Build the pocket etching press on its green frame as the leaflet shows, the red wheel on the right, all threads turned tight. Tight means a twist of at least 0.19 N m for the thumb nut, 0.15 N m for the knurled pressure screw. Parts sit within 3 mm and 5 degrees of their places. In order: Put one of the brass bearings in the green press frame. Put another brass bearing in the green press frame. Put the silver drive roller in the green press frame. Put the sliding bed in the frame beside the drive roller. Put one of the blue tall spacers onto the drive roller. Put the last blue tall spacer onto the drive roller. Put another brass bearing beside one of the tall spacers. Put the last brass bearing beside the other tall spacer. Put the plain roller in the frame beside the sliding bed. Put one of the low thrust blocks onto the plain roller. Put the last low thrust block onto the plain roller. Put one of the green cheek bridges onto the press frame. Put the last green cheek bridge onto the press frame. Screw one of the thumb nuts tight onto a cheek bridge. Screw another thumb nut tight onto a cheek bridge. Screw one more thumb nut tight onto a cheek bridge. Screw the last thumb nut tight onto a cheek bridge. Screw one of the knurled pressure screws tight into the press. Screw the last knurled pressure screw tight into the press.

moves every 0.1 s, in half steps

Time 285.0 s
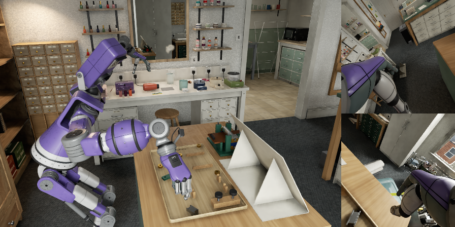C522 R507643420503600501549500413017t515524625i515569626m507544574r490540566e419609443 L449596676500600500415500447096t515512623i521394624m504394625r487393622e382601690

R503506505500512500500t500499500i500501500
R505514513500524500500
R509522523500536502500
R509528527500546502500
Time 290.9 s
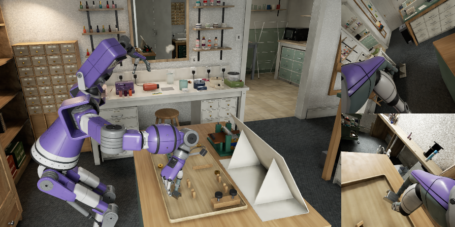C522 R500669454500600500430500429008t515532624i515565625m507545563r490543555e446610456 L449596676500600500415500447096t515512623i521394624m504394625r487393622e382601690

B500501500
B499504499
R498500502 B498508498
B496512496
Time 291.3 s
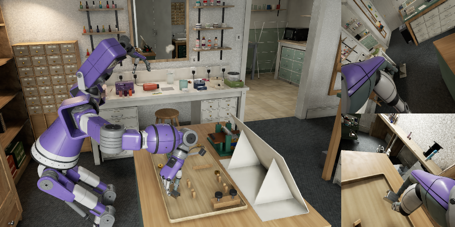C522 R498669456500600501430500429008t515532624i515565625m507545563r490543555e445610457 L448596677500600500415500447096t515512623i521394624m504394625r487393622e382601691

B495515495
B494519494
R500498500 B494523493
B493527492
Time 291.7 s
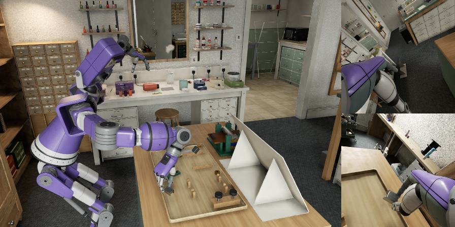C522 R492669461500600501428500430008t515532624i515565625m507545563r490543555e439610463 L446596684500600500414500449096t515512623i521394624m504394625r487393622e380601698

B492530491
B491532491
B490534490
B489535489
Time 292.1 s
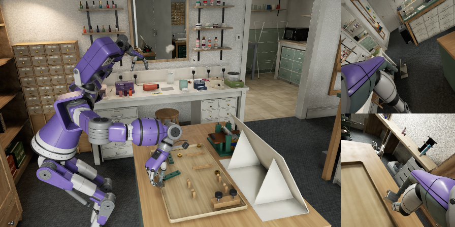C522 R482669471500600500426500432008t515532624i515565625m507545563r490543555e430610474 L443596695500600500413500451096t515512623i521394624m504394625r487393622e377601711

B489536489
B490537489
B490538489
B489538488
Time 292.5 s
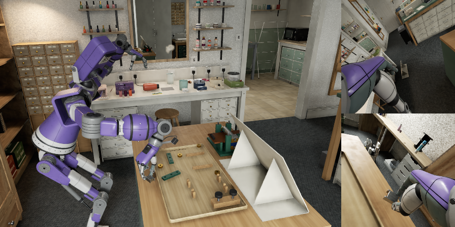C522 R472669481500600500424500434008t515532624i515565625m507545563r490543555e419610487 L440596706500600500411500454096t515512623i521394624m504394625r487393622e375601725

B489538488
B489537489
B490536490
B491533490
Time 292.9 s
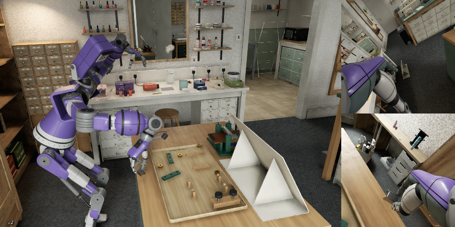C522 R460669494500600500422500437008t515532624i515565625m507545563r490543555e409610500 L436596720500600500410500457096t515512623i521394624m504394625r487393622e372601740

B491531490
B492528491
B493525493
B494522494
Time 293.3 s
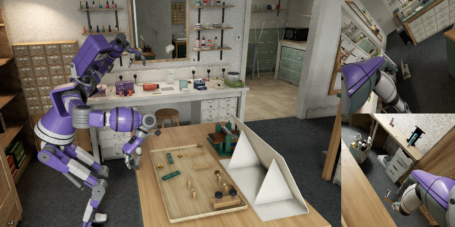C522 R453669502500600500420500439008t515532624i515565625m507545563r490543555e401610510 L435596729500600500409500460096t515512623i521394624m504394625r487393622e371601751

B494518495
B495515495
B497510497
B499506498
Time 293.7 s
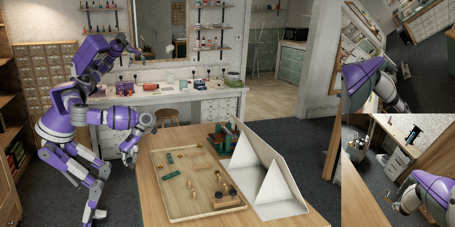C522 R449668507500600500420500440008t515532624i515565625m507545563r490543555e397610516 L434596734500600500408500461096t515512623i521394624m504394625r487393622e370601757

Rt504539480i509457475 B500503499
B501503499
B504506498
B507511496
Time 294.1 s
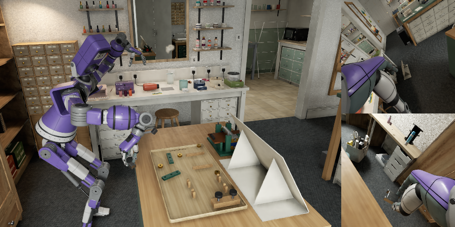C522 R449669508500600501419501441008t514532624i515565625m507545563r490543555e397610518 L435596734500600500408500461096t515512623i521394624m504394625r487393622e371601759

B510516494
B512521493
B514525491
B516527490
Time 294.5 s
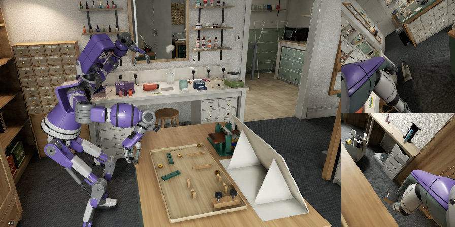C522 R451669514500600501418501442008t514532624i515565625m507545563r490543555e399610525 L441596741500600500407500463096t515512623i521394624m504394625r487393622e379601767

B518529489
B520532489
B522534488
B523537487
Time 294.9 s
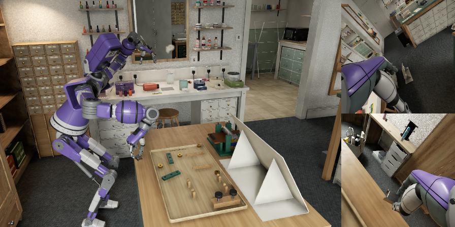C522 R456669526500600501416501446008t514532624i515565625m507545563r490543555e403610537 L455596753500600500406500467096t515512623i521394624m504394625r487393622e391601780

B523538486
B523537486
B523537487
B523537487
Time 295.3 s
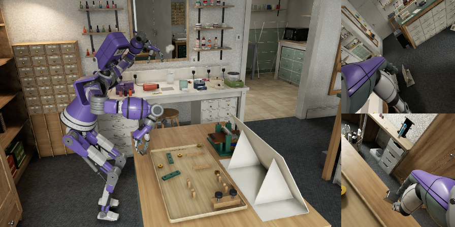C522 R461669538500600501414500449008t514532624i515565625m507545563r490543555e409610551 L469596765500600500404500471096t515512623i521394624m504394625r487393622e406601794

B522536487
B520533488
B519530489
B517528490
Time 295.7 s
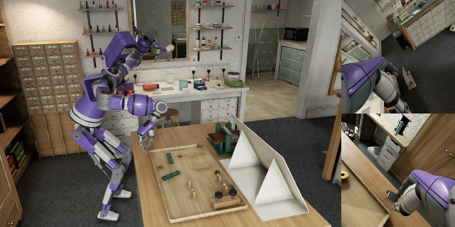C522 R465669548500600500412500452008t514532624i515565625m507545563r490543555e414610564 L482596775500600500403500474096t515512623i521394624m504394625r487393622e421601807

B515525491
Rt506539480 B513522492
B511518494
B509514495
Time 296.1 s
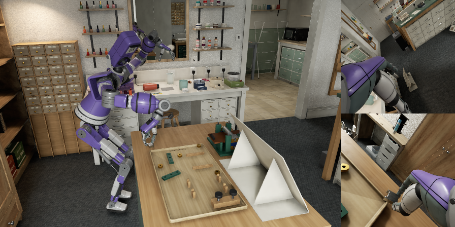C522 R468669555500600500411500454008t515532624i515565625m507545563r490543555e418610572 L490596781500600500403500476096t515512623i521394624m504394625r487393622e430601815

B506509496
B503504498
B503502499
B510503497
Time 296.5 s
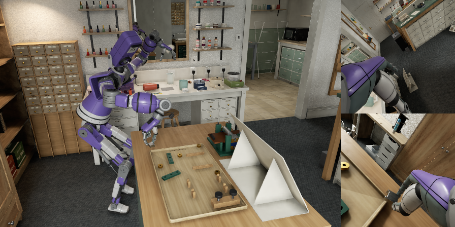C522 R469669556500600500411501455008t515532624i515565625m507545563r490543555e419610574 L492596782500600500403500477096t515512623i521394624m504394625r487393622e434601817

B520507493
B531511490
B540514488
B548516485
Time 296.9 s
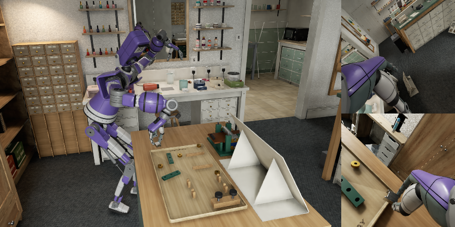C522 R480669556500600500409501458008t515532624i515565625m507545563r490543555e428610576 L510596781500600500402500480096t515512623i521394624m504394625r487393622e449601818

B553518482
B559519480
B563520480
B563521480
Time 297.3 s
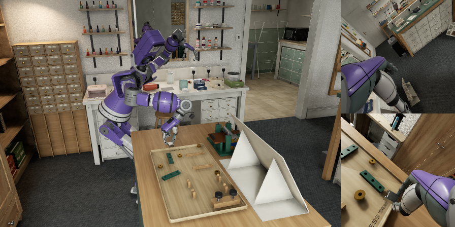C522 R498669556500600500407500463008t515532624i515565625m507545563r490543555e447610579 L542596779500600500401500486096t515512623i521394624m504394625r487393622e482601819

B563521479
B561520479
B558519481
B554518483
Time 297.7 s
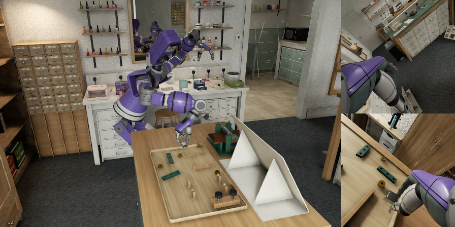C522 R516669554500600500405500469008t515532624i515565625m507545563r490543555e467610580 L573596774500600500400500492096t515512623i521394624m504394625r487393622e517601818

B547515485
B538512487
B529510490
B519507494
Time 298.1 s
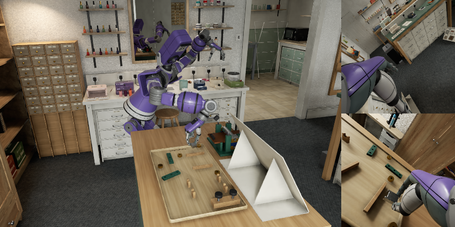C522 R527669553500600500404500472008t515532624i515565625m507545563r490543555e480610580 L592597770499600500400499495096t515512623i521394624m504394625r487393622e539601816

B510503497
hold
hold
hold
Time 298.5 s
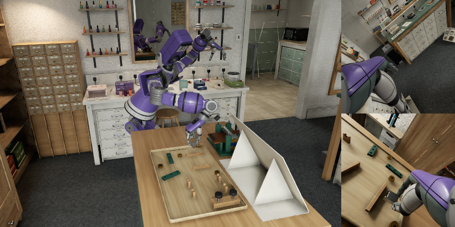C522 R527669552500600500404500472008t515532624i515565625m507545563r490543555e482610580 L593596770500600500400500496096t515512623i521394624m504394625r487393622e542601815

hold
hold
hold
hold
